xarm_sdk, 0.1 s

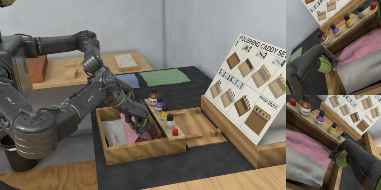R 479 -226 77, -1 6 -100, 100 4 0, 0, tips 12 46 121, 22 45 124, 6 60 123, -10 43 56, -22 42 50. L 465 -22 76, 0 -5 -100, -100 -2 0, 0, tips 15 -37 123, 25 -48 125, 5 -55 123, -10 -43 56, -22 -42 51. Base. Camera 332 -1124 591, 18 91 -39, 98 -21 -5
right.set_servo_cartesian([479.2, -226.1, 77.2, -179.8, -3.5, 92.1])
right.set_gripper_position(0)
right.move_thumb(12.2, 46.5, 120.6)
right.move_index(22.3, 45.2, 123.8)
right.move_middle(6.0, 60.3, 122.8)
right.move_ring(-10.5, 42.6, 55.5)
right.move_little(-22.1, 41.6, 50.5)
left.set_servo_cartesian([465.2, -22.1, 76.4, -179.9, -3.1, -88.8])
left.set_gripper_position(0)
left.move_thumb(15.3, -37.5, 122.9)
left.move_index(25.4, -48.3, 125.1)
left.move_middle(5.3, -55.1, 122.9)
left.move_ring(-9.8, -42.8, 55.7)
left.move_little(-22.0, -42.1, 50.9)
base.move(0.0, 0.0, 0.0)

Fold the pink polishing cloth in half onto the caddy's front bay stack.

right.set_servo_cartesian([472.1, -226.2, 70.9, -179.8, -3.5, 92.1])
right.move_thumb(17.2, 54.0, 117.6)
right.move_index(20.0, 37.2, 120.3)
right.move_middle(6.0, 59.4, 122.4)
right.move_ring(-10.7, 42.6, 55.8)
right.move_little(-21.5, 41.3, 50.8)
left.set_servo_cartesian([459.5, -22.1, 71.3, -180.0, -3.0, -88.8])
left.move_thumb(16.6, -51.1, 117.9)
left.move_index(20.6, -37.9, 120.6)
left.move_middle(5.3, -52.3, 121.6)
left.move_ring(-9.9, -42.9, 55.3)
left.move_little(-21.7, -42.2, 51.0)
base.move(0.0, 0.1, 0.0)
